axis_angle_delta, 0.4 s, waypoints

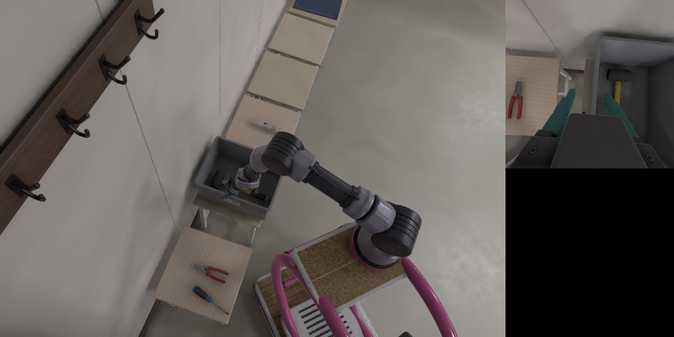R 750 264 700, 29 29 -91, 71 -71 0, 56. Camera 125 545 2287, 38 -25 -89, -42 -91 8

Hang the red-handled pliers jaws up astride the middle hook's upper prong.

position: -13.2 6.7 -0.6; rotation: -0.72 0.69 0.02 8.9; gripper: 7.6
